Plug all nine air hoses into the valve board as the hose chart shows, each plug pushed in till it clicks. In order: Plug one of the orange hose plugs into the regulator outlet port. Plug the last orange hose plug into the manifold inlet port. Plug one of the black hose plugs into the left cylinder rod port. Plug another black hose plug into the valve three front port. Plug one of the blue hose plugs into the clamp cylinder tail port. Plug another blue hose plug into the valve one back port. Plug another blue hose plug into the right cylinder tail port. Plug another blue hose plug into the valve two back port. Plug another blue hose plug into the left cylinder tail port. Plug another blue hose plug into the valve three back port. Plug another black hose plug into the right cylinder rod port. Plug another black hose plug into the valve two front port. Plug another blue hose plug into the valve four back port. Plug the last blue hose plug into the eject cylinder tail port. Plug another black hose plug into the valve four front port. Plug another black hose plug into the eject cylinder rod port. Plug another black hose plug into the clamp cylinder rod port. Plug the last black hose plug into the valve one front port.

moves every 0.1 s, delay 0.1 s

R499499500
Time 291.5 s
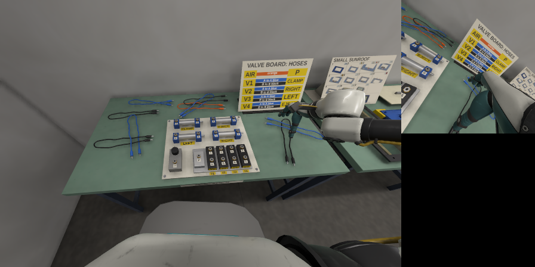C552 R590607343500600500502500600096t515488623i521606624m504606625r487607622l472604602e619521253 E502552

Rm500498500
Ri498500500m500481499r500489501l500498501
Ri496500500m500456485r500458494l502476507
Ri495500500m502446462r502437467l506446496
Rm502461457r503451448l507440467
Ri498500500m502484471l505464455
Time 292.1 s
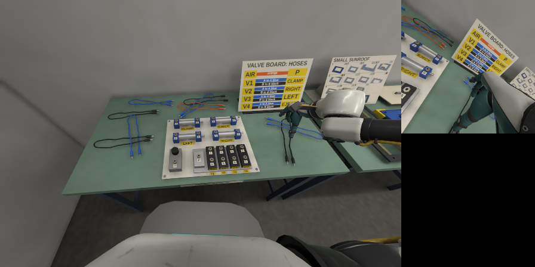C552 R590607343500600500503500600075t515488623i516605624m505551598r489548601l476560604e619521253 E502552

Rl501491466
Rm500499494l500501485
Rm500500495r500501495
hold
R501497500r500500498
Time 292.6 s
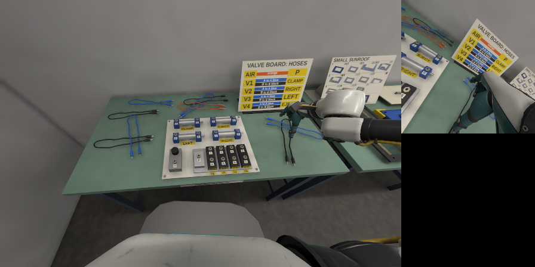C552 R590607343500600500503500600072t515488623i515606624m506543575r490540568l479539560e619521253 E502552

R506496500501501499500r500500499
R511495500502503498500
R516495500502504498500
R520495500501504498500
R523495499501504499500
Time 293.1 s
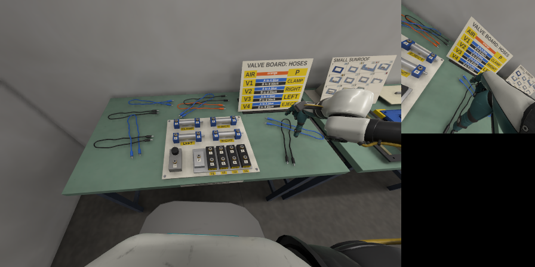C552 R596606344502600502507498600072t515488623i515606624m506543574r490540566l479539560e621524250 E502552

R524496497501504499500
R525498495500504499500
R525501494499504499500
R523504492498504500500
R518507491497503502500
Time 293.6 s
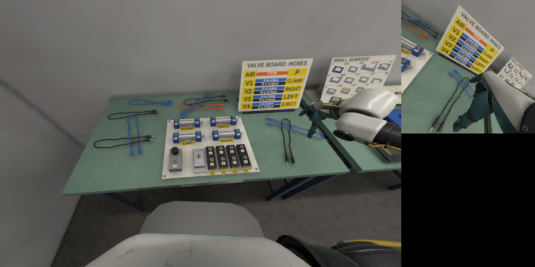C552 R610606342503600502514498599072t515488623i515606624m506543574r490540566l479539560e626538241 E502552

R513511490496501503500
R507515491495499504500e498543491
R500518492494497506500e495540495
R494518493494494507500e492544500
R485518495495491509500
